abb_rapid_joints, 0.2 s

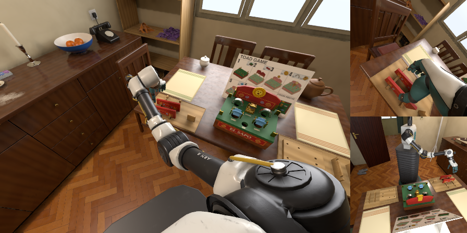R joints 44 -5 68 -27 -80 35, 646 -255 156, -1 -2 -100, 81 -58 1, 75, tips 15 3 124, 21 92 125, 4 95 125, -13 95 122, -28 92 108. Torso joints 347. Base. Head -30 48. Camera 78 -42 684, 55 -33 -77, -50 -87 2
MoveAbsJ [44.4,-4.7,67.7,-26.7,-80.1,35.1], vmax, fine, tool0;
g_MoveTo 74.9;
Set_thumb [15.2,3.5,124.3];
Set_index [20.7,92.0,125.4];
Set_middle [4.1,94.7,124.9];
Set_ring [-12.5,95.4,121.8];
Set_little [-27.7,91.9,108.2];
Set_torso [347.4];
Set_base [0.0,0.0,0.0];
Set_head [-30.0,48.1];

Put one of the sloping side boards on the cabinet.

MoveAbsJ [40.9,-3.8,68.5,-29.3,-80.5,43.8], vmax, fine, tool0;
g_MoveTo 52.8;
Set_thumb [15.2,16.5,124.3];
Set_index [20.7,80.0,125.4];
Set_middle [4.1,82.7,124.9];
Set_ring [-12.5,83.4,121.7];
Set_little [-27.7,77.9,109.2];
Set_base [-0.1,-0.1,0.0];
Set_head [-29.9,48.1];
